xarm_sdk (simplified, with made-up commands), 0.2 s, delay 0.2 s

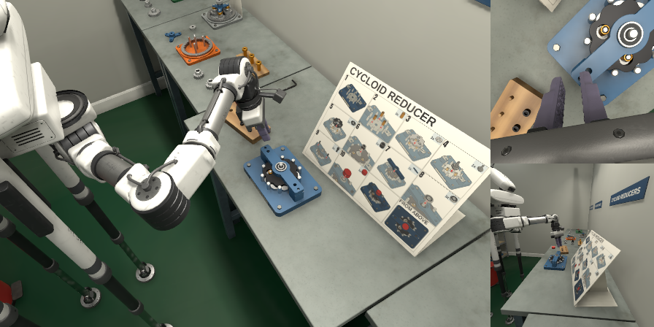R 702 -116 117, 25 -13 -96, -45 -89 0, 19. Base. Camera 411 -754 846, 21 60 -77, 90 -42 -9
arm.set_servo_cartesian([701.7, -115.6, 117.1, -180.0, -16.4, -26.9])
arm.set_gripper_position(148)
base.move(0.0, 0.0, 0.0)

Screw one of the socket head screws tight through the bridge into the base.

arm.set_servo_cartesian([701.0, -20.4, 93.0, -179.6, -4.5, -24.4])
arm.set_gripper_position(238)
base.move(-0.1, -0.3, 0.0)
